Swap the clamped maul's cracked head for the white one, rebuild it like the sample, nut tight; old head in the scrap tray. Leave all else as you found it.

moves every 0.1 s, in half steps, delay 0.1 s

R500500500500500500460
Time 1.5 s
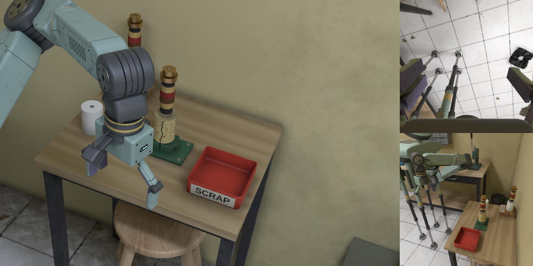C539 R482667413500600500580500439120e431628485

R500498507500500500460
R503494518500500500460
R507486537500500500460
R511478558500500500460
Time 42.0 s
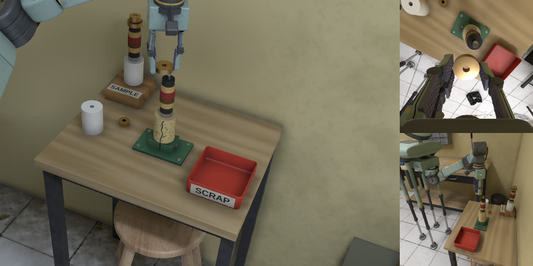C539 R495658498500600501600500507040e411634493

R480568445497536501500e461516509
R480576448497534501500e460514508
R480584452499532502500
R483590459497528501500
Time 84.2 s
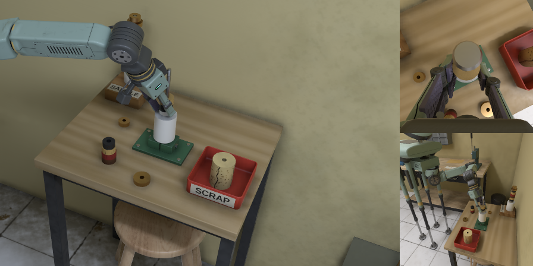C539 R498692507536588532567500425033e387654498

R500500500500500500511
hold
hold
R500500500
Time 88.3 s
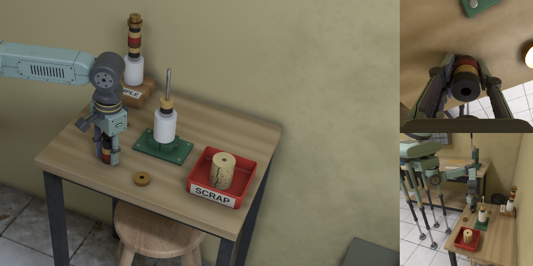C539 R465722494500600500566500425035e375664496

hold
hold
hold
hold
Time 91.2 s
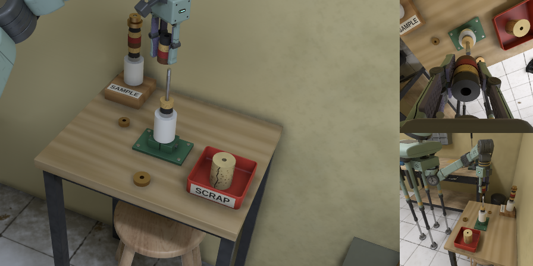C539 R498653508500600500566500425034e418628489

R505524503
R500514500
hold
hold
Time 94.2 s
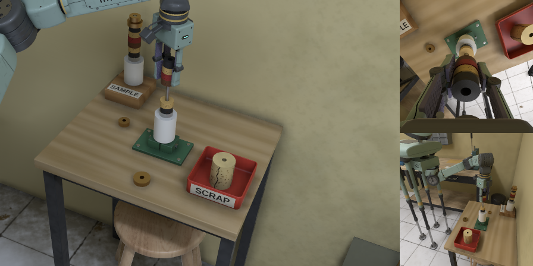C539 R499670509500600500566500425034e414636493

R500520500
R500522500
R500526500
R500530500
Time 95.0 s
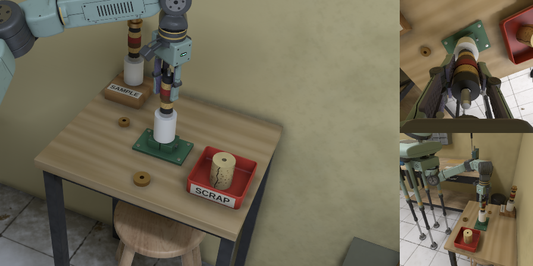C539 R499681509500600500566500425034e412641495

R500512500
hold
R500502500
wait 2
R500502500500500500511
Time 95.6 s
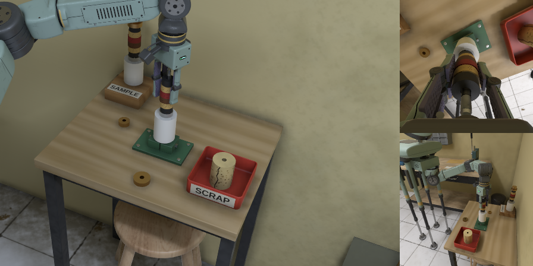C539 R499682509500600500566500425034e412641495

hold
hold
hold
hold
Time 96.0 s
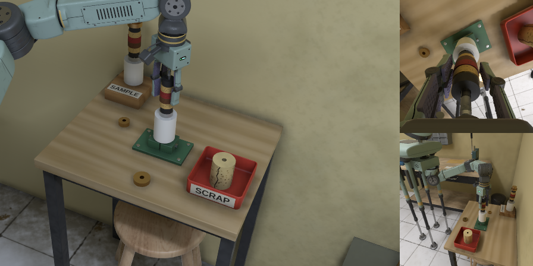C539 R499682509500600500566500425046e412642495

hold
R500494500
R500484500
R500466500
R500446500
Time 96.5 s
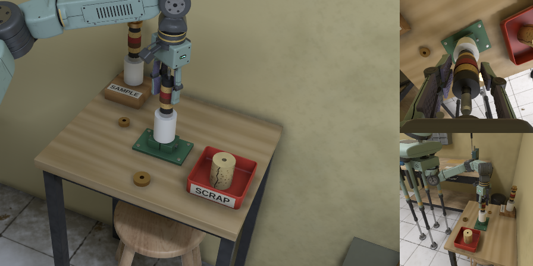C539 R499680509500600500567500425046e412640495

R501426498
R501416498
R500420500
R499440497
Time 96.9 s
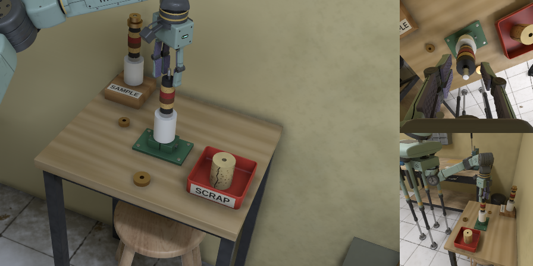C539 R499664509500600500566500425046e416632491

R495470490500496500512
R490496478500490500500e483488497
R485524463500484500500e470496503
R483546452500480500500
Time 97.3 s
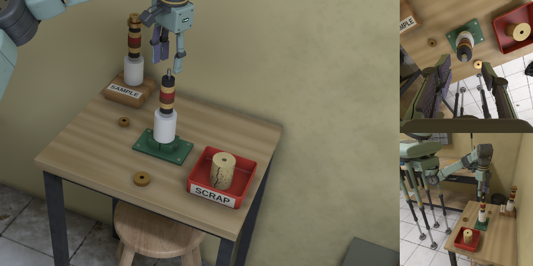C539 R498659505500600500570500429056e413630490

R479564442499478502500
R477574439499476502500
R477580439498476499500
R477584441498476499500
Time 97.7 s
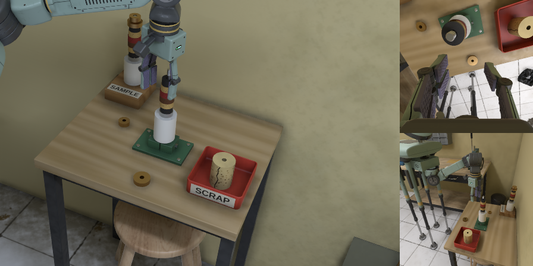C539 R493673492500600501581501442058e404633493

R479588447498478499500
R482592453497482501500
R485592463497486501500
R488598469500488500500e492526509
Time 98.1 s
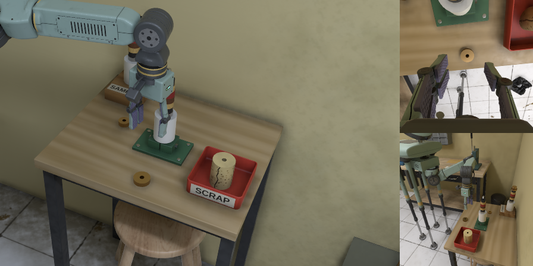C539 R489692481500600500589500455058e400640495

R493594477500490500500
R494580487
R497562493
R499540497
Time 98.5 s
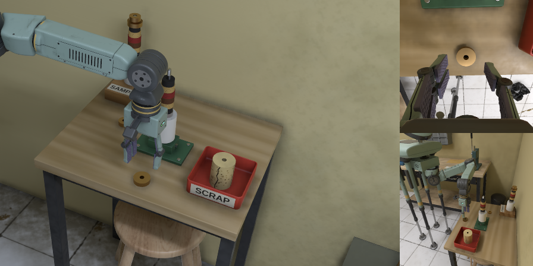C539 R487712477500600500592500460058e400646497

R501520498
hold
hold
hold
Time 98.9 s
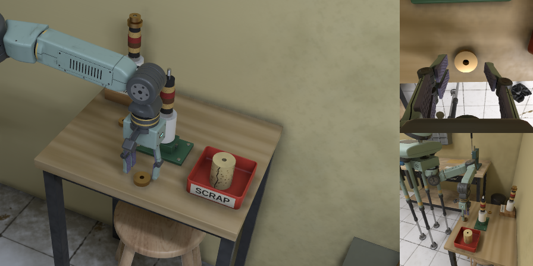C539 R487716477500600500592500460058e400647497

R499506502
R499512502500498500495
R500520500
R500526500
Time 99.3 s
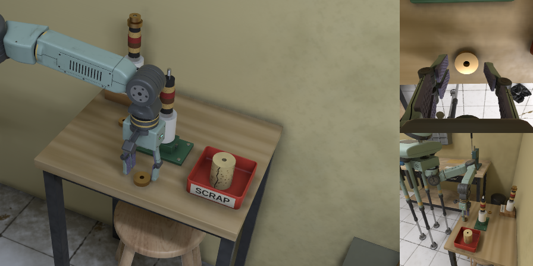C539 R487718477500600500592500461053e400648498

R500524500
R500516500
hold
hold
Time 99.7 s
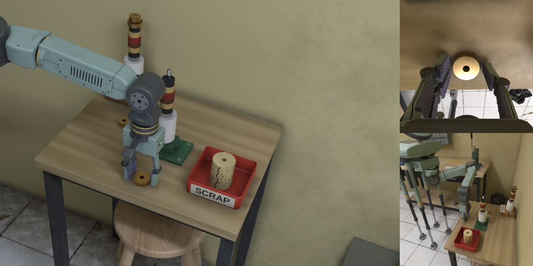C539 R487722477500600500592500461053e400650498

R499500502500500500460
R499500502500500500460
R500500500500500500460
R500500500500500500460
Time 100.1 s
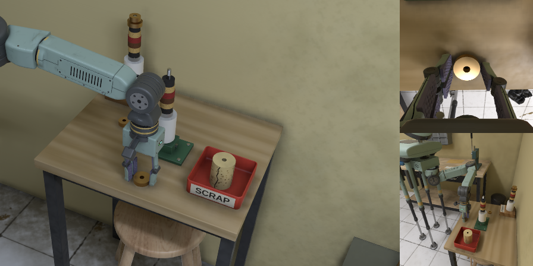C539 R487722477500600500592500461041e400650498

R500500500500500500460
hold
hold
hold
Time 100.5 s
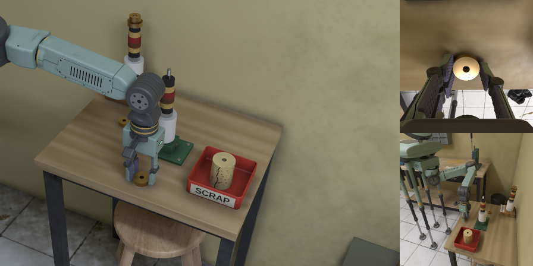C539 R487722477500600500592500461040e400650498

hold
hold
R500490500
R500476500
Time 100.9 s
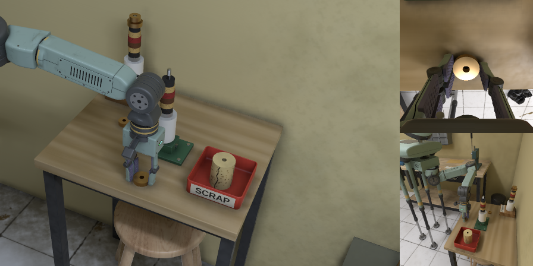C539 R487721477500600500592500461040e400650498

R500452500
R500430500
R501412503500502500500
R501400506
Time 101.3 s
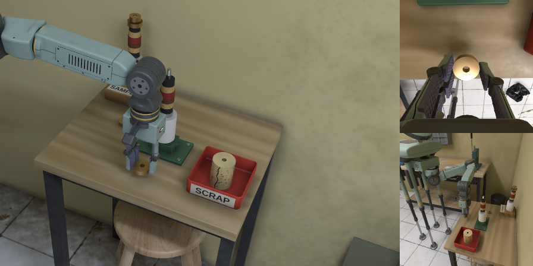C539 R487707477500600500592500460040e399643496

R504396509500504500500
R505396510500506500500
R507396516500506500500
R510398522500508500500
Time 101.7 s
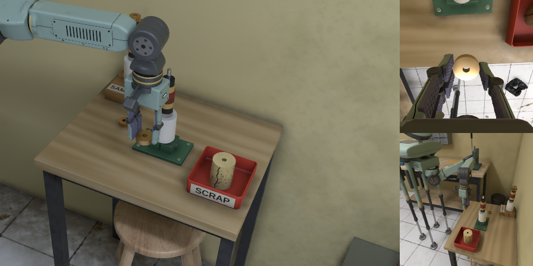C539 R488684480500600500590500457040e399634493

R513402532500512500500
R517404541502518501500
R522418556502522501500
R526432568500526500500
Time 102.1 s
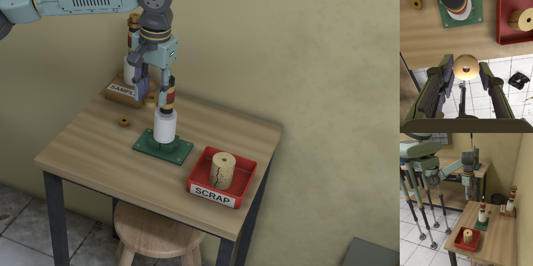C539 R492663489500600500584500446040e405629491

R528448576500530500500e547490492
R531460580502532501500
R526482568503526499500
R519502549503518499500
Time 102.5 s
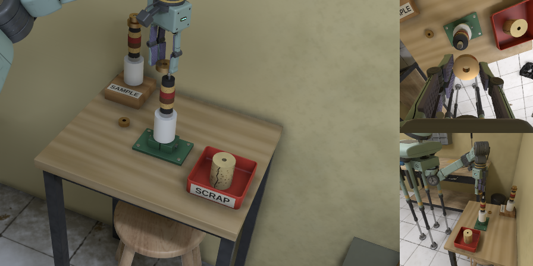C539 R498655505500600499570499429040e416628489

R510514530503510499500
R505520510503504499500
R501514503
hold
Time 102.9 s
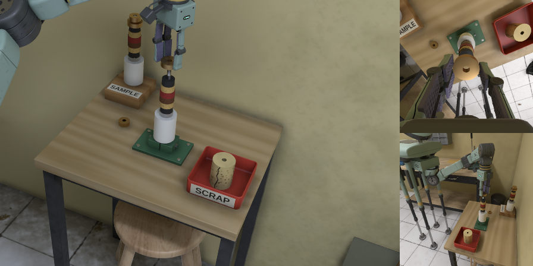C539 R499658509500600500567500425040e417630490

R500500500
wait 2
R500504500
R501508498
R501510498
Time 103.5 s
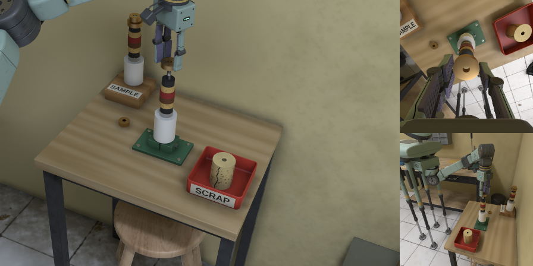C539 R499658509500600500567500426040e417631490

R500510500
R499510502
R499510502
R500510500
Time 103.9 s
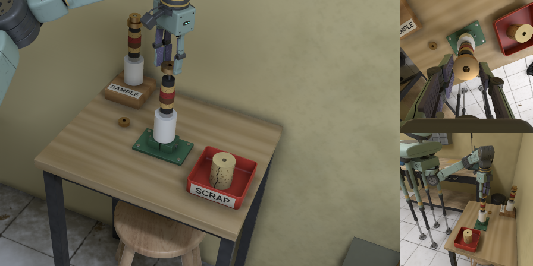C539 R499661509500600500567500425040e416632491

R500510500
R500510500
R500510500
R500510500
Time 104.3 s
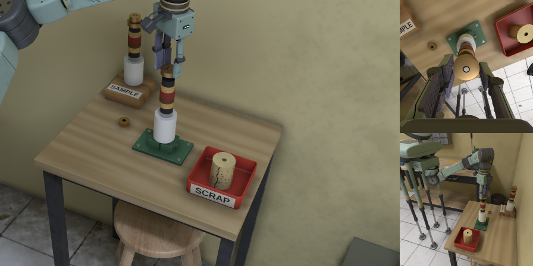C539 R499663509500600500567500425040e416633491

R500508500
R500504500
hold
hold
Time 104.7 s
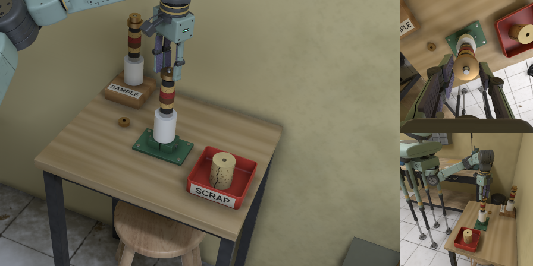C539 R499665509500600500567500426040e416634492

R500504500
R500506500
R500508500
R498506499
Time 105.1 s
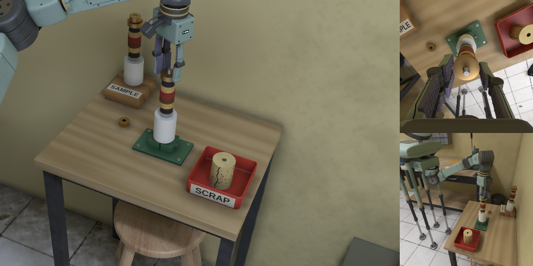C539 R499666509500600500567500426040e415634492

R500504500
hold
hold
R500502500500500500511
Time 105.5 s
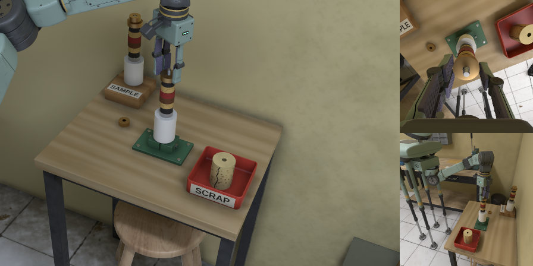C539 R499666509500600500567500426040e415634492

hold
hold
hold
R500498500
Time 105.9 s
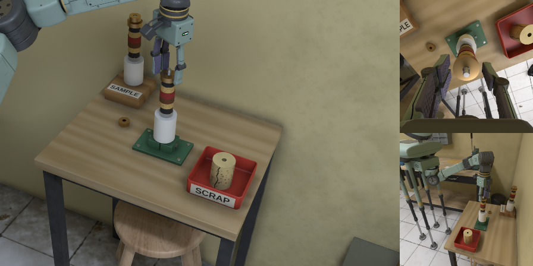C539 R499667509500600500567500426051e415635492

R500488500
R501474498
R500454500
R496442502500496500497
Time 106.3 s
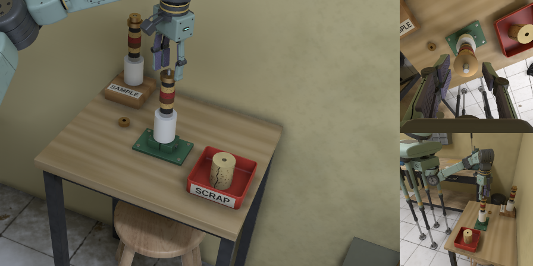C539 R499661509500600500567500425051e417632491

R489450507500478500500
R482468515500460500500
R476490520500446500500
R469508523500436500500
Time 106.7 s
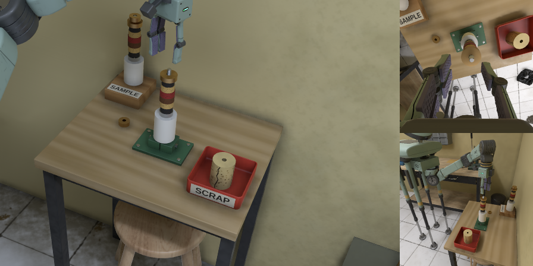C539 R496654512500600500584500446048e415628489

R468520525500432500500
R468526525500432500500
R469530523500434500500e464496501
R468534525500432500500
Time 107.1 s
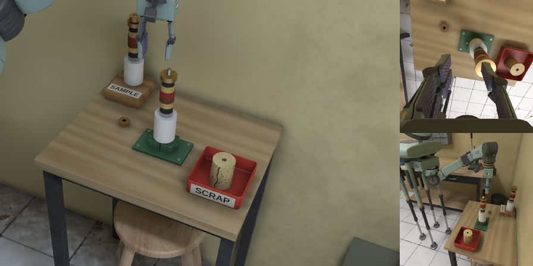C539 R489659517500600500600500494048e407627490

R468536525500434500500
R469540523500434500500
R469546523500434500500
R468552525500434500500e466522510
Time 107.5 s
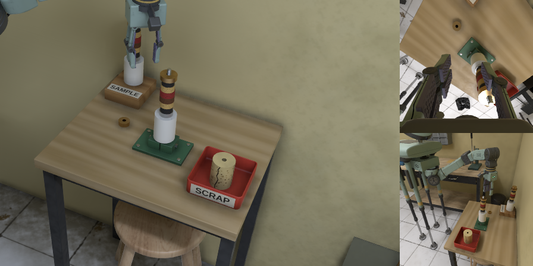C539 R482668522500600500590500543048e400628490

R468564525500432500500e464536516
R468576525500432500500
R472588523500438500500
R476598520500446500500
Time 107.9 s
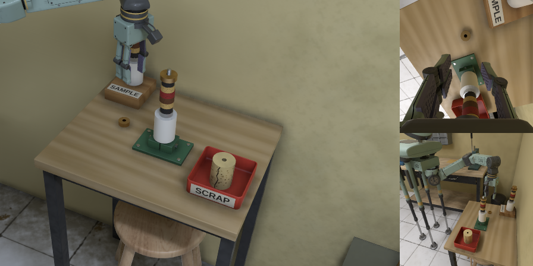C539 R475684527500600500558500581048e392635493

R481604516500458500500
R485604512501470498500
R491594506501480498500
R494578501500490500500
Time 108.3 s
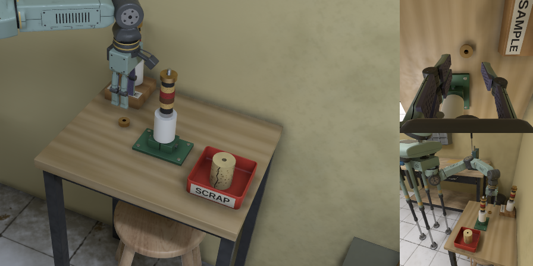C539 R472707530500600500536500593048e388644495

R497556501
R499532502
R500514500
hold
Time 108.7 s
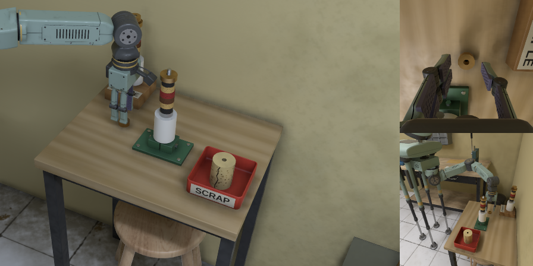C539 R471715530500600500535500594048e388648496

hold
hold
R500504500
R500512500500500500495
R500524500
